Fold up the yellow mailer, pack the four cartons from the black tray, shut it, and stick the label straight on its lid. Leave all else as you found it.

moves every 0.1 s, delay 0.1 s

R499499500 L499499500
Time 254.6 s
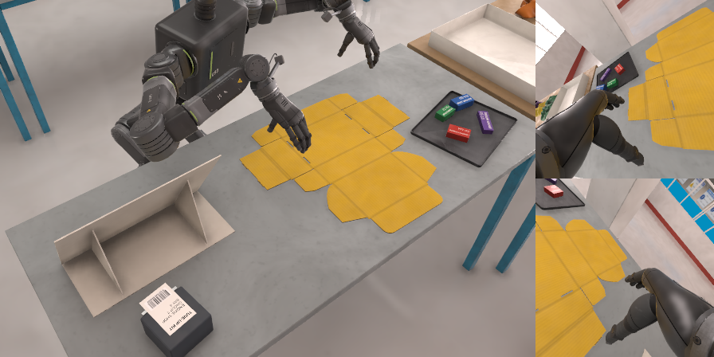C547 R515736507500600500585500447096t515488623i521606624m504606625r487607622l472604602e430712480 L575741611500600500415500553096t515512623i521394624m504394625r487393622l472396602e554730694

R499497501 L499497500
R498492501e502500501 L498492501e499497498
R498485501e502497502 L498485501e498493498
R498480501500500499500e501492503 L498480501499500499500e496487498
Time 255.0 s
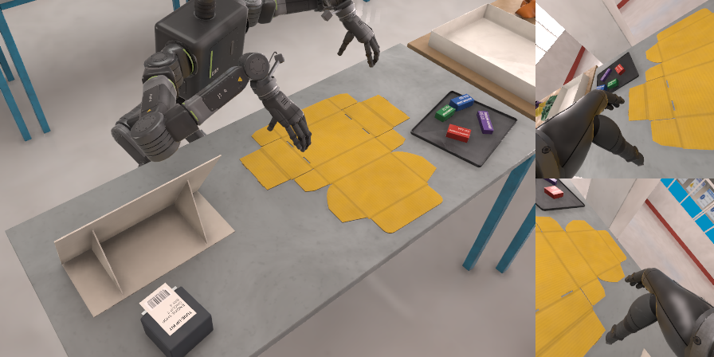C547 R514734507500600500585500447096t515488623i521606624m504606625r487607622l472604602e430712480 L574739611500600500415500553096t515512623i521394624m504394625r487393622l472396602e554729693

R498477501e502488504 L498477501e496484497
R499472500e503485505 L499472501e497480496
R499473500499500500500e503484505 L499473500e497480495
R500475500e501482505 L500475500e497479497
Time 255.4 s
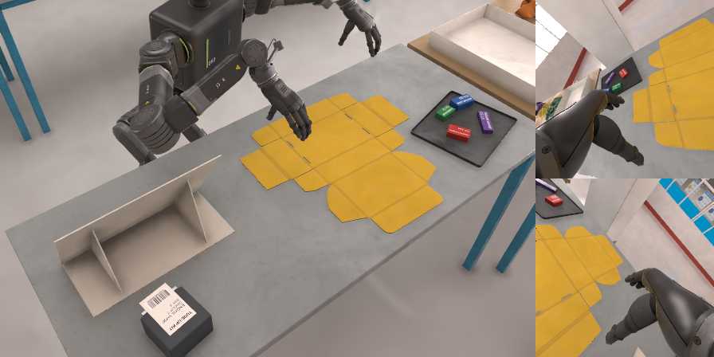C547 R514723507501600500585499447096t515488623i521606624m504606625r487607622l472604602e431707481 L574729611500600499415501553096t515512623i521394624m504394625r487393622l472396602e552723692

R499479500e499482504 L499478500e496480499
R499479500e499483504 L499479500e496480499
R499478501e500483504 L499478500e496480498
R500476501e500481504 L499477500e496479498
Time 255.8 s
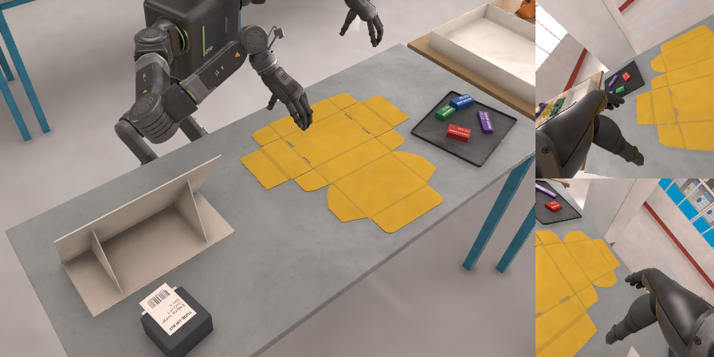C547 R514715507501600499585499447096t515488623i521606624m504606625r487607622l472604602e431700483 L574720611500600499415500553096t515512623i521394624m504394625r487393622l472396602e551714691

R499476500e500480504 L499475501e497478498
R499477500e500482503 L500477501e497479498
R499477500e501482503 L500477500e498479498
R499481501e500484503 L499481500e498482499
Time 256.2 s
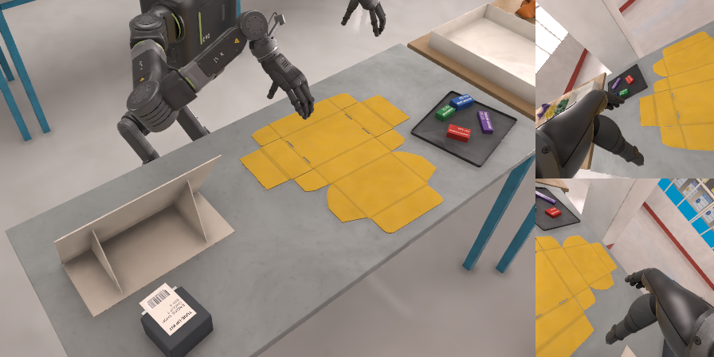C547 R514705507501600499585499447096t515488623i521606624m504606625r487607622l472604602e431692485 L574711611500600499415500553096t515512623i521394624m504394625r487393622l472396602e549706691

R499483500e500485502 L499482500e498484498
R499482500e501485502 L499482500e498484498
R499481500e501485502 L499481500e498483498
R499480500e502485502 L499481501501500500500e498483498
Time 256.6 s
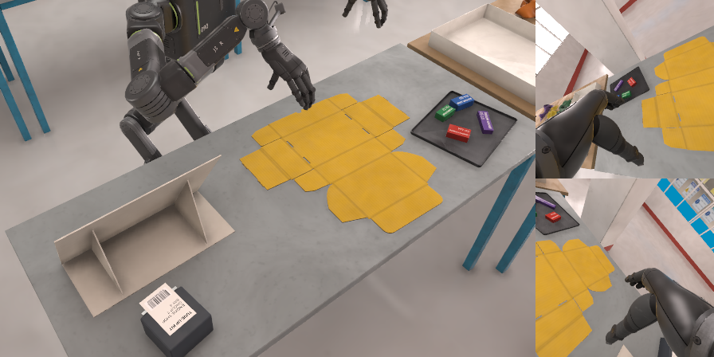C547 R514698507501600499585499447096t515488623i521606624m504606625r487607622l472604602e431686486 L574703611500600499415500553096t515512623i521394624m504394625r487393622l472396602e548699690

R499479500501500500500e502484503 L499479501e498481498
R500478500e503483503 L499477500e499480498
R500478500e504484502 L499477500e499481498
R499480501e504486502 L499480500e499483498
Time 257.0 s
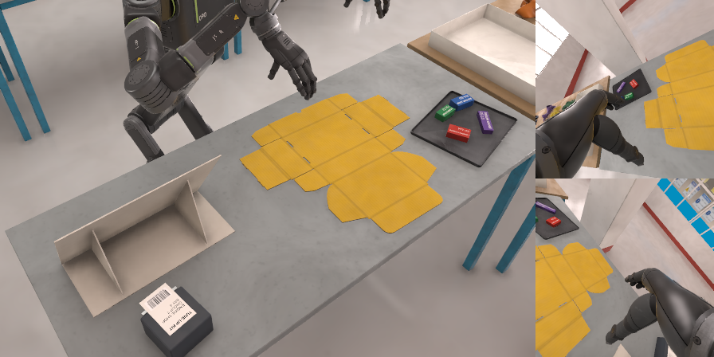C547 R515690507500600500585500447096t515488623i521606624m504606625r487607622l472604602e432679487 L575695611500600500415500553096t515512623i521394624m504394625r487393622l472396602e548691689

R498484501e503489502 L499484500e498486499
R498490501e502494502 L499489501
R499495500e504500502
hold
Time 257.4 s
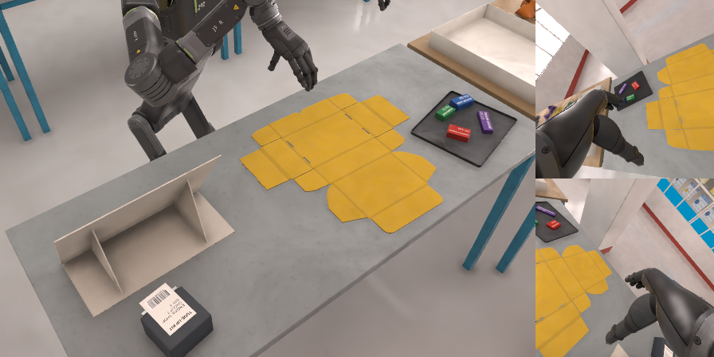C547 R515684507500600500585500447096t515488623i521606624m504606625r487607622l472604602e433675487 L575690611500600500415500553096t515512623i521394624m504394625r487393622l472396602e547685689

hold
R498497501500500500500
hold
hold
B500503497
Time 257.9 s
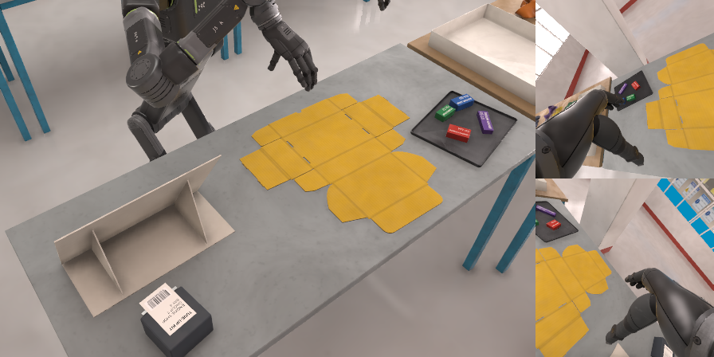C547 R515684507500600500585500447096t515488623i521606624m504606625r487607622l472604602e433676487 L575690611500600500415500553096t515512623i521394624m504394625r487393622l472396602e547685689

B502512487
B504524475
B506535464
L504501506 B507544455
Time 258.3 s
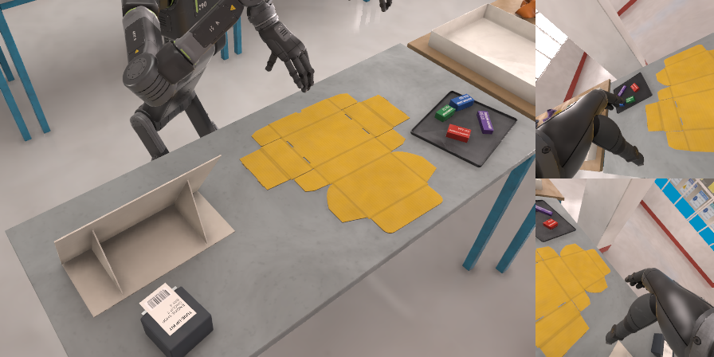C547 R513684507500600501584500445096t515488623i521606624m504606625r487607622l472604602e432676492 L576689609501600501416500555096t515512623i521394624m504394625r487393622l472396602e554685689

B509551447
B510556441
B510556440
B510556441
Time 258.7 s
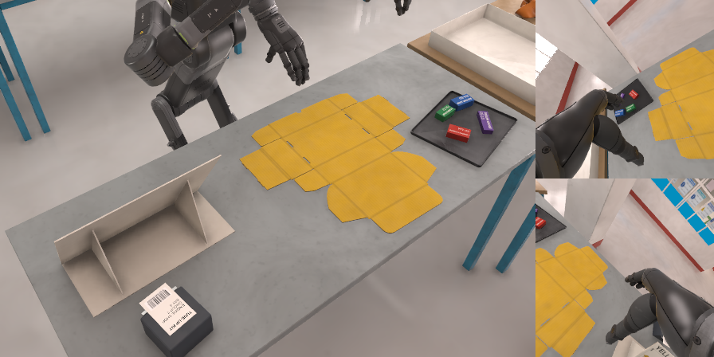C547 R511684515500600500573500432096t515488623i521606624m504606625r487607622l472604602e428676510 L590690605500600500427500568096t515512623i521394624m504394625r487393622l472396602e578685686

B510551446
B509546451
B507538460
R497499499500500500500 L497498499500500500500 B504528471
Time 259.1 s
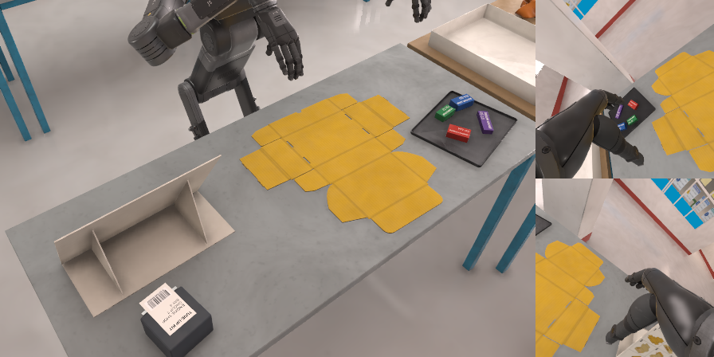C547 R510684521500600500561500421096t515488623i521606624m504606625r487607622l472604602e426676530 L603690596500600500439500579096t515512623i521394624m504394625r487393622l472396602e604685678

R495499499 B502517483
hold
hold
hold
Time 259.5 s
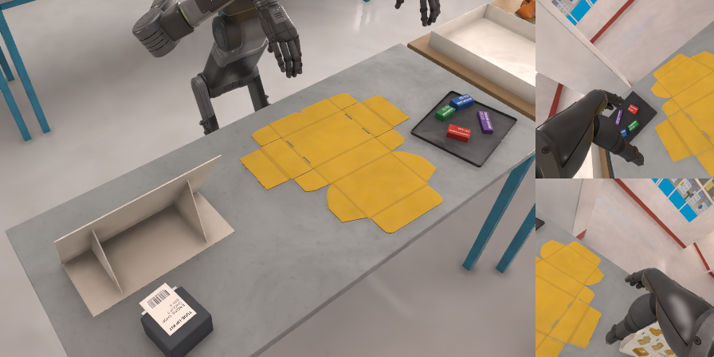C547 R510684523500600500556500417096t515488623i521606624m504606625r487607622l472604602e426676538 L607690593500600500444500583096t515512623i521394624m504394625r487393622l472396602e613685675

hold
hold
hold
hold
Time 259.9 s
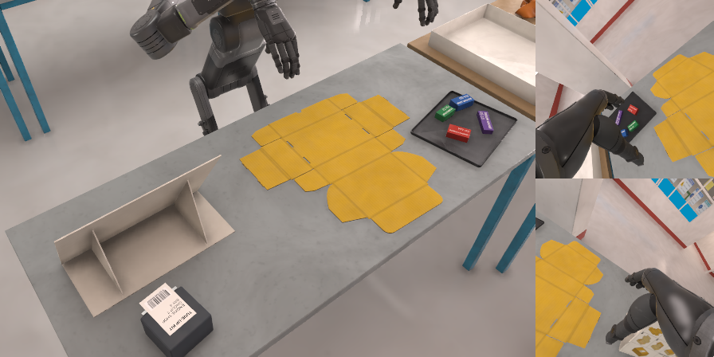C547 R509684522500600500556500417096t515488623i521606624m504606625r487607622l472604602e427676537 L606689593500600500444500583096t515512623i521394624m504394625r487393622l472396602e613685675

hold
hold
hold
hold
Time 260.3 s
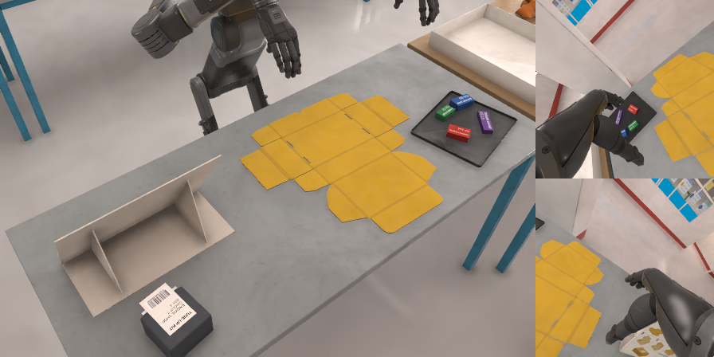C547 R509684523500600500556500417096t515488623i521606624m504606625r487607622l472604602e427675537 L606690593500600500444500583096t515512623i521394624m504394625r487393622l472396602e613685675

Li499500500m500504500
Li498500500m500524497r500516501l500505502
Li496500500m501550480r500543492l502529507
Li495500500m502554456r502561465l506557491
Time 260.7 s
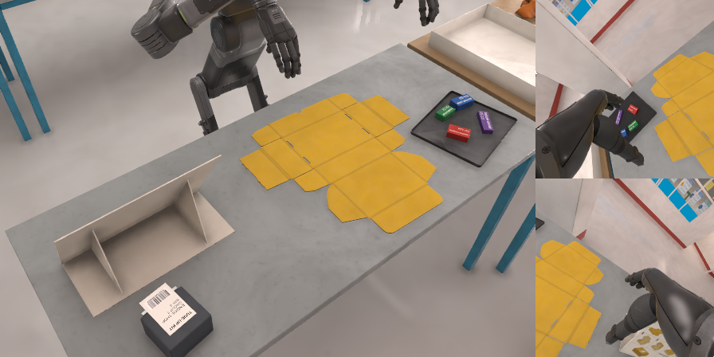C547 R509684522500600500556500417096t515488623i521606624m504606625r487607622l472604602e427675537 L606690593500600500444500583096t515512623i520394624m504403625r488398622l472397603e613685675

Lm502532457r503546448l507557463
Lm501511475l504531455
Ll500507469
Lm500501495l500500490
